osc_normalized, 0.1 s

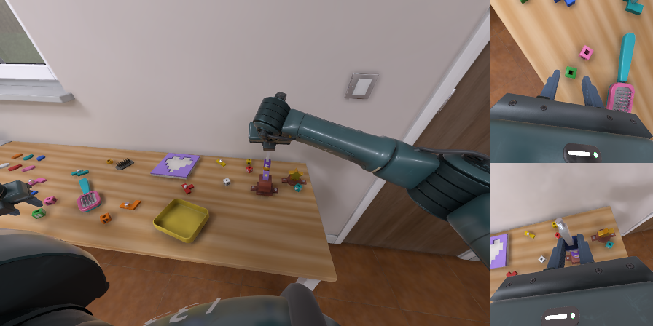R 580 75 225, 72 7 -69, 13 -99 3, 23. L 236 793 61, 26 38 -89, 82 -57 0, 42. Base. Head 16 38. Camera 113 24 496, 76 22 -61, 28 -96 0

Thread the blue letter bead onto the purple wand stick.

[0.001, 0.001, -0.081, -0.008, -0.002, -0.001, 0.62, 0.000, 0.000, 0.000, 0.000, 0.000, 0.000, 0.24, 0.000, 0.000, 0.000, 0.000, 0.000]
